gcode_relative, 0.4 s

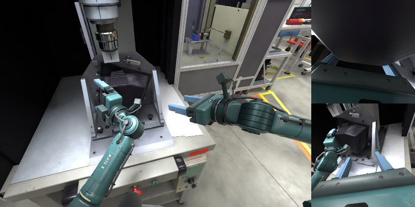R 458 -147 269, 76 56 -34, 57 -82 -9, 70. L 572 137 247, 81 58 5, -9 20 -97, 107. Base. Head -9 40. Camera 114 -13 564, 76 -12 -64, -15 -99 0

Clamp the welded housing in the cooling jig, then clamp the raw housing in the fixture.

T2 G91 G1 X3.0 Y-0.4 Z0.6 A0.0 B0.0 C0.0 S90.0
